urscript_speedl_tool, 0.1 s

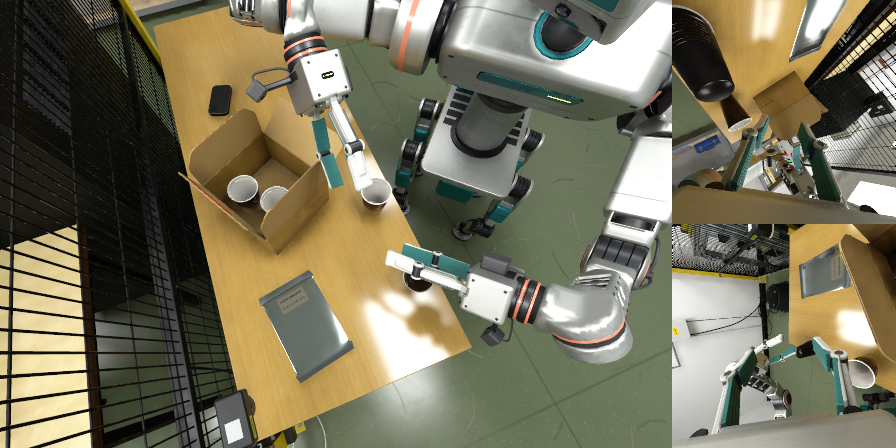R 6 442 261, 30 60 -74, -40 78 47, 94. L 109 543 161, -78 40 47, -60 -67 -43, 52. Camera 721, -2 92 38, 100 3 0

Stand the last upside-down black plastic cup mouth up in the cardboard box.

speedl(in_tool([-0.061, 0.006, 0.069, 0.05, 0.03, 0.47]), a=5) # right
rq_move(88) # right
speedl(in_tool([-0.011, 0.019, 0.000, -0.12, -0.13, -0.69]), a=5) # left
rq_move(163) # left
